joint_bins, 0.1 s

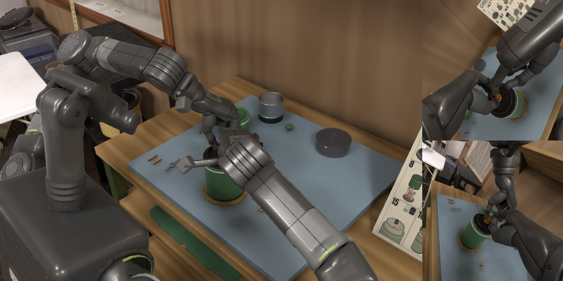R joints 129 59 -83 136 -92 50 -140, 398 -66 161, 23 29 -93, 60 71 37, 0, tips 33 78 95, 29 109 121, 5 40 64, -10 38 59, -22 37 54. L joints 135 30 -86 113 93 -76 58, 437 2 164, 0 0 -100, -86 52 0, 9, tips 15 -33 124, 24 -56 126, 6 -58 125, -10 -43 56, -22 -42 51. Torso joints 149. Base. Camera -84 -587 745, 52 62 -59, 74 -67 -6

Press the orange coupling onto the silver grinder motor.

127 127 127 128 126 127 129 0 128 128 128 128 128 128 128 128 128 128 128 128 128 128 128 128 128 128 128 128 128 128 0 128 128 128 128 128 128 128 128 128 128 128 128 128 128 128 128 128 128 128
